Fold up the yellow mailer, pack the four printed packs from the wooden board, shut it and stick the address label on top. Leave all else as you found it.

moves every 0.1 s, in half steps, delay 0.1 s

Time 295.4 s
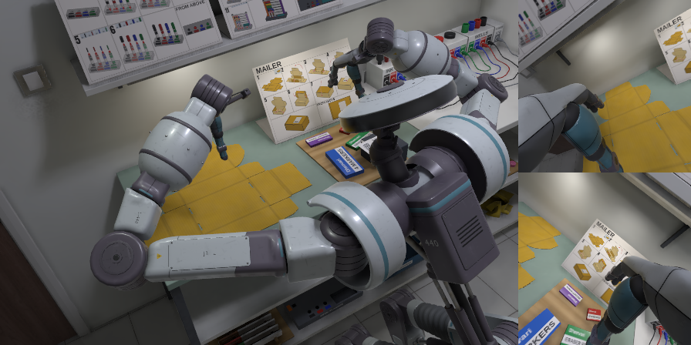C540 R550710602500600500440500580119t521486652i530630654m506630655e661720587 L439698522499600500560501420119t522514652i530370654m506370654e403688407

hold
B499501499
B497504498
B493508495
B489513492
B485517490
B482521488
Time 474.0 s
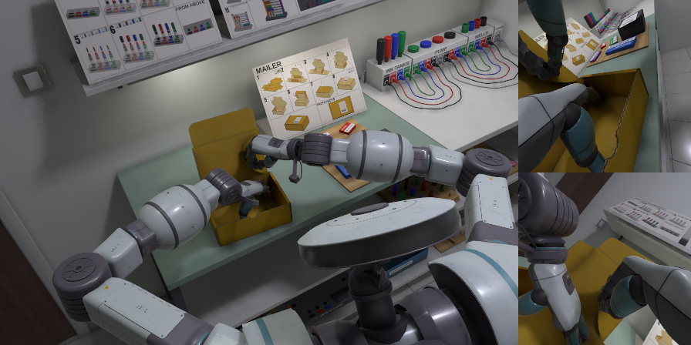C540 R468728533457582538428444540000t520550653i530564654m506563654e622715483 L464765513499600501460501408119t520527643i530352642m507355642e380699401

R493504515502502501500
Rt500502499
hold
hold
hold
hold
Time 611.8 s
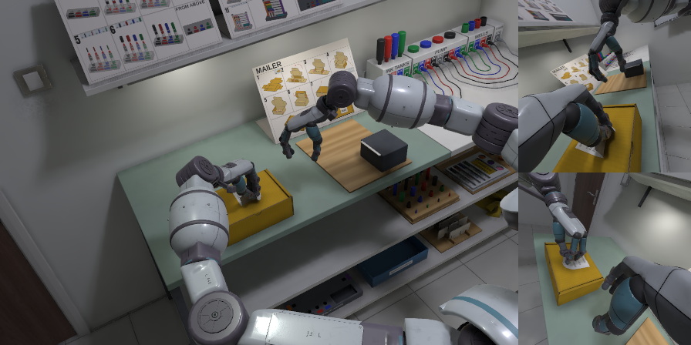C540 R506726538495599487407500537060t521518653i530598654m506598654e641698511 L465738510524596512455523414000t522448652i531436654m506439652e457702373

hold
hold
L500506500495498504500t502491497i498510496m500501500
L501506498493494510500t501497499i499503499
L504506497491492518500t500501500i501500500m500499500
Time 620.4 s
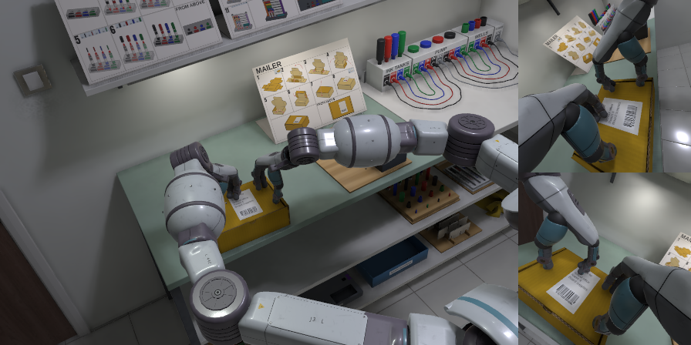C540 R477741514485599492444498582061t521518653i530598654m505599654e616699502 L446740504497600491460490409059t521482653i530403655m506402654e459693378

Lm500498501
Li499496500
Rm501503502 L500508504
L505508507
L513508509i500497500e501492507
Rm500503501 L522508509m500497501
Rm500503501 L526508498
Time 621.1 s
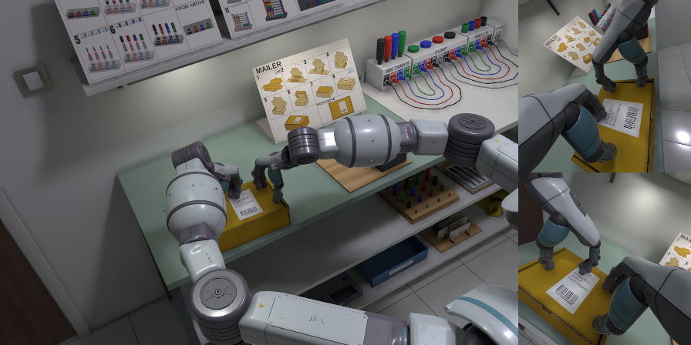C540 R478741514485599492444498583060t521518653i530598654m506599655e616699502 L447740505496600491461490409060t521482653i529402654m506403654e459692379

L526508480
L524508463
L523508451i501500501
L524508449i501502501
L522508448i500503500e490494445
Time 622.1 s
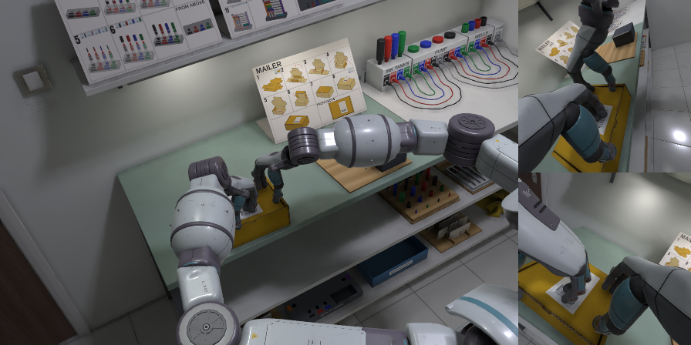C540 R478741514485599492444498583061t521518653i530598654m506599654e616699502 L459741488495600492461490409061t521482653i530402655m506401655e455692359

L511504526
L496504538
L483504545
L474504550e509498552
L472504549e510494550
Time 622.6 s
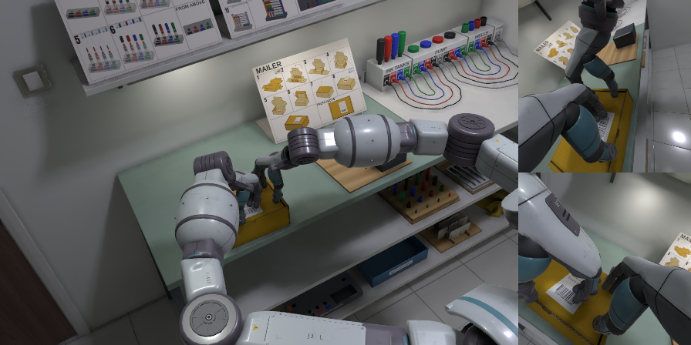C540 R478741514485599492444498583060t521518653i530598654m506599654e616698502 L461741495496599491460490409060t521482653i530402654m506402654e456692366

L472506549
Rm499502502 L472506546i500499500m499498501
L475506539
L481506528i500498500m499497501
Rm500502501 L486508518
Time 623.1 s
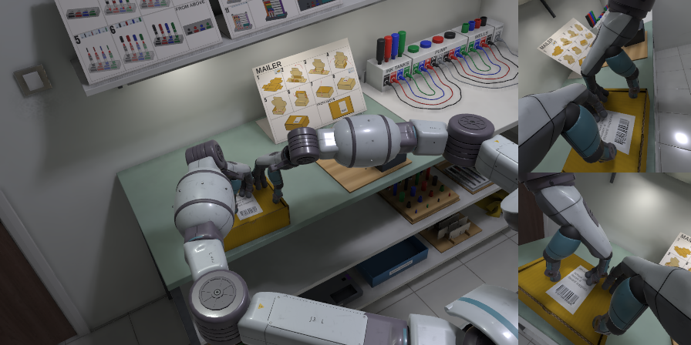C540 R477741514485599492444498583060t521518653i530598654m505599655e616699502 L455740506496600491460490409059t521482653i530403654m506403654e459692378

R499514502 Lm500496501
hold
Li500499501
Lm500496501
R499512502 L497508501m500496501
R501508503 L496504500
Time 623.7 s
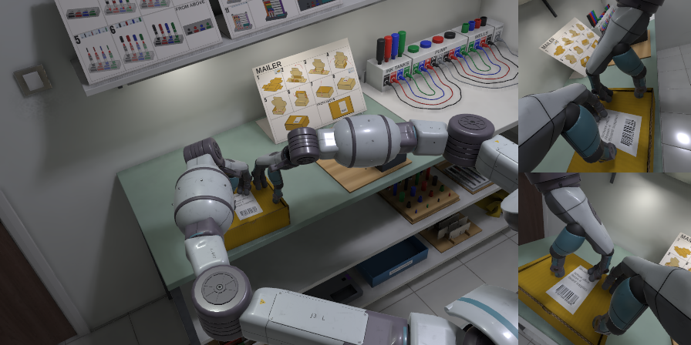C540 R477741514485599492443498582060t521518653i530598654m506599655e616699502 L454740508496600491460490409060t521482653i530402655m506402654e459692381

R504500502 L492496498
R511486501 L488484492
R521470499501498498500e514478507 L488472485500498500500i500500499
R538452493505498498500m500499499e529466513 L484458469503496499500m500502499
R554442483508496497500m500498499e543462518 L477452454505492498500
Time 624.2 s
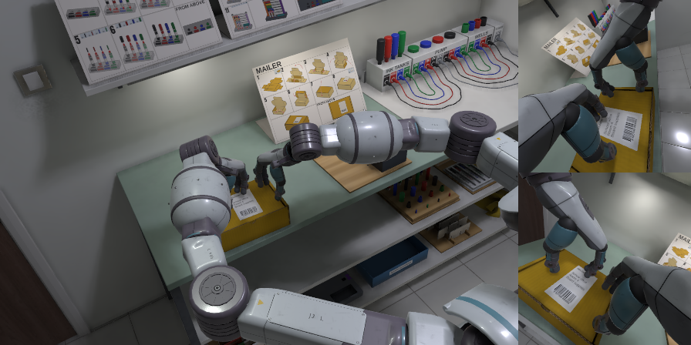C540 R480738515486599492443499582061t521518653i530598654m506600656e618697503 L451737506496600491461490408062t521482653i530401655m506399655e459691379

R572442479511496497500e560462522 L468452436508488497500
R584444474513494496500 L463456424511484497500m500501500
R590444470514494494500 L460456416513480498500
R592446467514494494500 L459456409513480498500e487494390
R581450470514496494500 L459456409513480496500e493494388
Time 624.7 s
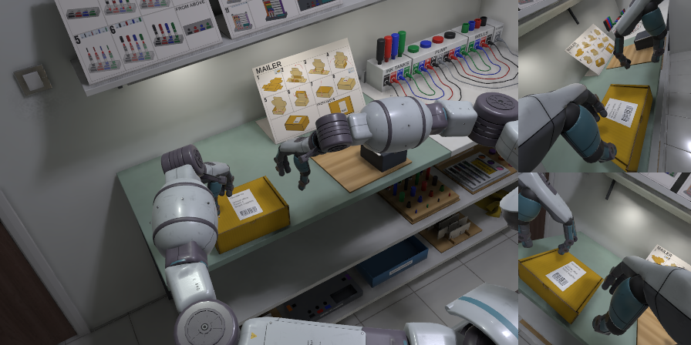C540 R500723509488599503440490579060t521518653i530598654m506599655e633688508 L443725489498600499473499404060t521482653i530401654m506401654e455689359

R569458475512496495500e550462508 L459458409512480495500
R549472483507496495500 L465466421509482496500
R532478490505498496500 L470468437509486496500
R516494495 L480482456506490497500
L483488471504494497500
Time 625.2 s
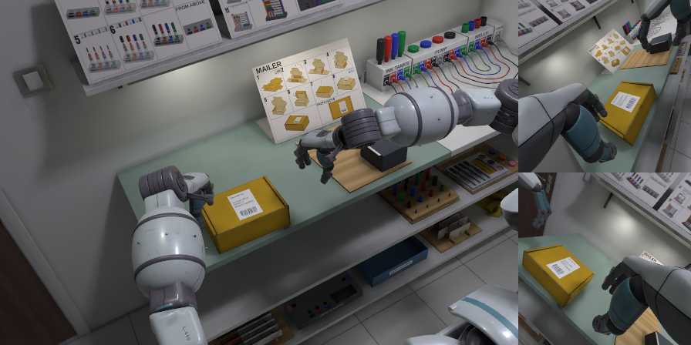C540 R514715504490599511437485576060t521518653i530598654m506598655e645681511 L435715469501600509488509401060t521482653i530401654m506401654e454688334

R500502500 L493494487
hold
L500500500500500500500
hold
hold
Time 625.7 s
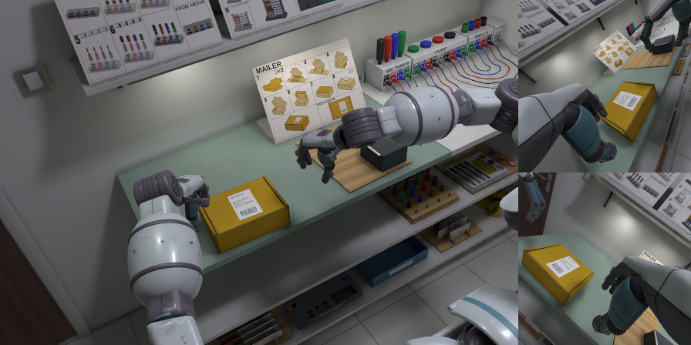C540 R514715504491599511437486577060t521518653i530598654m506598655e646680511 L433714467501599511490511401060t521482653i530401654m506401654e455689330

hold
hold
L502500501
hold
hold
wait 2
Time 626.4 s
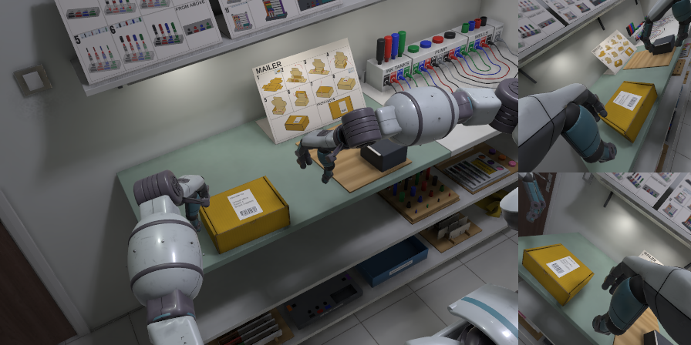C540 R514715504491599511437486577060t521518653i530598654m506598655e646680511 L433714467501599511490511401060t521482653i530401654m506401654e455689330

hold
hold
hold
hold
hold
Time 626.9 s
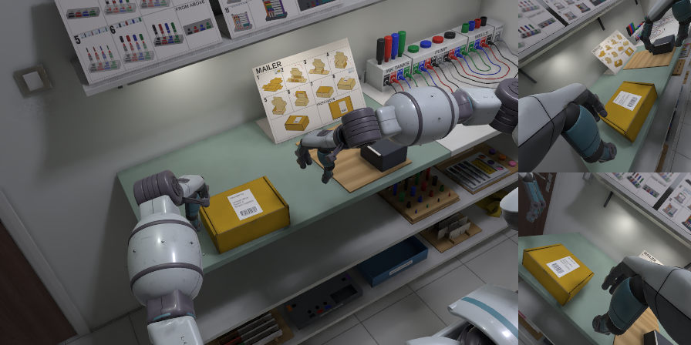C540 R514715504491599511437486577060t521518653i530598654m506598655e646680511 L433714467501599511490511401060t521482653i530401654m506401654e455689330

done
